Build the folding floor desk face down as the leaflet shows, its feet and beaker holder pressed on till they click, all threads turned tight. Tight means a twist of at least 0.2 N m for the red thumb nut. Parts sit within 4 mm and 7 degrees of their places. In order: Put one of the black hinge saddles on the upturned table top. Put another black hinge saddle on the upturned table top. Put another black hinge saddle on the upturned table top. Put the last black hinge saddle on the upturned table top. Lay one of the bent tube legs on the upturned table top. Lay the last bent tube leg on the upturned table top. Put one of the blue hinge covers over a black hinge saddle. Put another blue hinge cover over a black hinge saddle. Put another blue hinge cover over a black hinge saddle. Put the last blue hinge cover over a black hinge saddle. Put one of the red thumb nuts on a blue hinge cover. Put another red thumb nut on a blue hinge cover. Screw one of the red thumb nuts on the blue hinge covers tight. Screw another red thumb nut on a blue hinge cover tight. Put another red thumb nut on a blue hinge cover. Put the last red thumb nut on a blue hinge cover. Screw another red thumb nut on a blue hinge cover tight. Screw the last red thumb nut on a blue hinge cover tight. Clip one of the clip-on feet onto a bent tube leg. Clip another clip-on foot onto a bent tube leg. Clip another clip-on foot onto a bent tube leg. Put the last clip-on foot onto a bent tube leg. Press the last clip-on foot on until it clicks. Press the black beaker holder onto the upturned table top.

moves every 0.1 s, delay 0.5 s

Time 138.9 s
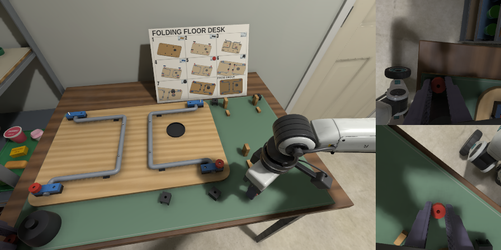C549 R544634300501600500420501441025e615549282 L387634272500600500464500593025e359540206

R486493531500476500500 L500485530499468500500
R486495533500475500500 L500494535500464500500
R486495533501475500500 L501500536500464501500
R486496533501475500500 L501502537501464501500
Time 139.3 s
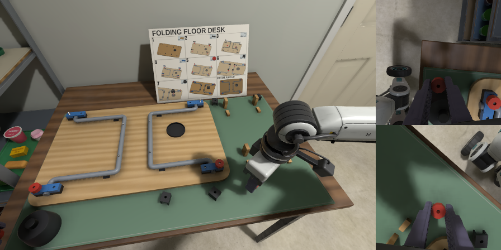C549 R543628304500600500424501435025e614547283 L387620273500600501462500593025e360540203

R486496533500474500500 L500503537501463500500
R486496533500474500500 L500503536501463500500
R486496534501475500500e489499508 L500503536501464501500e506492533
R485496533501475501500e477496513 L500503536501464501500e508492532
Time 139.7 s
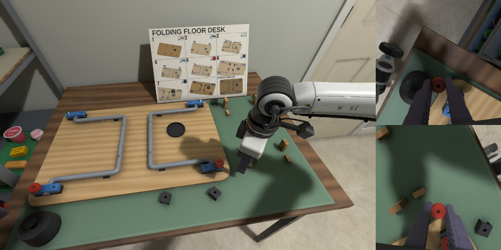C549 R537624318501600500452500412025e607544291 L387614286500600499424501565025e358539215

R485496533500474500500 L500502536501463500500e509495531
R485496533501474500500 L501504535500463500500
R486496532501475500500 L500502536501464500500
R487496531501476500500 L500502536501464501500
